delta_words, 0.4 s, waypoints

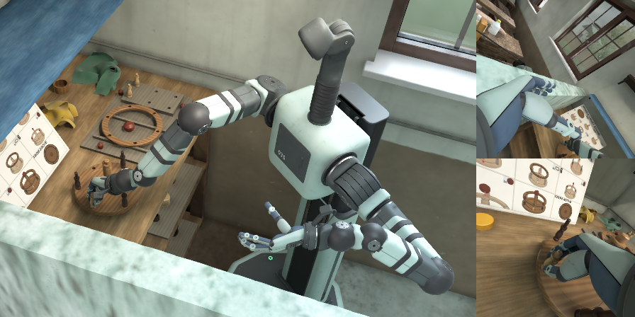R -315 1494 1228, -32 93 -17, -52 -2 86, 10, tips 12 27 104, 20 50 105, 4 50 105, -8 36 47. L 145 1108 878, -80 -11 59, 60 -25 76, 81, tips 13 10 103, 18 -89 104, 3 -89 105, -11 -90 102. Base. Camera 1553, 7 72 70, 100 -9 0

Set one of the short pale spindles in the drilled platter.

R down 9 near 1 close 10t502516495i499492497m500491496r500500500 L right 0 tipaway 0 B500500500
